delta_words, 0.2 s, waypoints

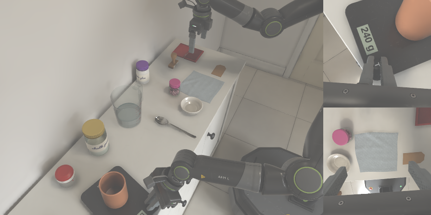R 157 639 948, 0 100 0, 50 0 87, 110. L -29 820 333, -47 86 -17, -36 -1 93, 11. Camera 1664, 1 74 67, 100 -1 0

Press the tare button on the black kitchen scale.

R right 0 tipaway 0 L left 1 tipaway 0 close 10
